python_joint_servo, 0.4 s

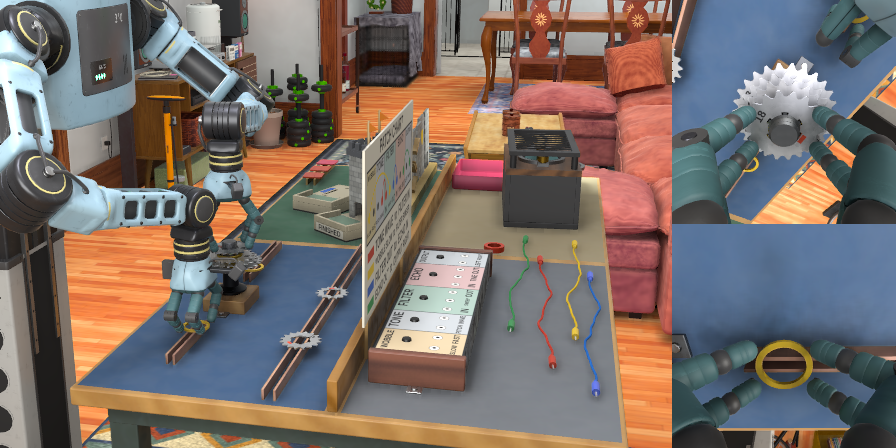R joints 30 45 -76 111 -140 78 -23, 318 -147 832, 0 0 -100, 0 -100 0, 38, tips 18 -27 111, 19 27 112, -19 27 111, -19 -27 112. L joints 47 21 -78 111 -130 99 -65, 329 8 946, 0 0 -100, -85 -53 0, 48, tips 19 32 131, 19 -32 132, -19 -32 131, -19 33 131. Torso joints 826. Base. Camera 899 -1581 1482, -22 93 -29, 97 23 -1
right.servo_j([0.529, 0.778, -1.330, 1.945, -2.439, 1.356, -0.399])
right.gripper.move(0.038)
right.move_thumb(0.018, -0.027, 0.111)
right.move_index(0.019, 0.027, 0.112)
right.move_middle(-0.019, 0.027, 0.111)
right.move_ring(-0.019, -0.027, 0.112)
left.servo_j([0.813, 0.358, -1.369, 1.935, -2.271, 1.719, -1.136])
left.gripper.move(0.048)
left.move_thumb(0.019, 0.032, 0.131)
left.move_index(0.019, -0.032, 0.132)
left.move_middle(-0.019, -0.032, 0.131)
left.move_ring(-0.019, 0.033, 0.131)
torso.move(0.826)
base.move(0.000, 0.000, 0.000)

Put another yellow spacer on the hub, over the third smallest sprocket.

right.gripper.move(0.034)
right.move_thumb(0.018, -0.024, 0.109)
right.move_index(0.019, 0.024, 0.110)
right.move_middle(-0.019, 0.024, 0.109)
right.move_ring(-0.019, -0.024, 0.110)
left.servo_j([0.808, 0.359, -1.377, 1.925, -2.280, 1.706, -1.140])
left.gripper.move(0.033)
left.move_thumb(0.019, 0.017, 0.128)
left.move_index(0.019, -0.010, 0.126)
left.move_middle(-0.019, -0.010, 0.125)
left.move_ring(-0.019, 0.011, 0.126)
